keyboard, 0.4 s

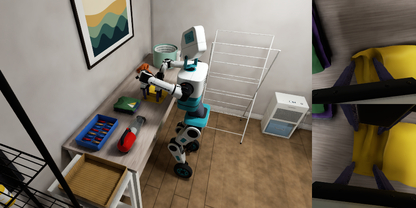R 23 1086 1448, -4 100 4, 35 -3 94, 64. L -97 1086 1488, 6 100 0, 34 -2 94, 63. Base. Camera 1111, 0 62 78, 100 0 0

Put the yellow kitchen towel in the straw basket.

R> f8 L> f8
